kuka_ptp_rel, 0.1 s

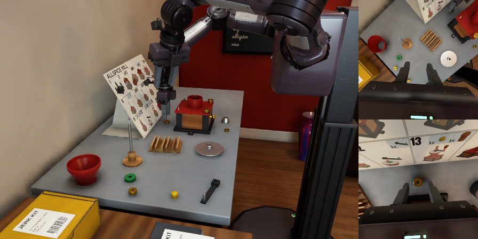R joints 102 5 -128 68 -59 24 -23, 569 -58 46, 0 0 -100, -3 -100 0, 44. L joints 152 63 -133 111 -76 27 -92, 478 296 303, 24 -19 -95, -73 -68 -5, 40. Torso joints 702. Base. Camera 252 1127 553, 19 -90 -40, -98 -21 -1

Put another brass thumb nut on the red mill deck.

R: PTP_REL {A1 -0.92, A2 -0.15, A3 -0.20, A4 -0.49, A5 0.48, A6 -0.51, A7 -0.09}
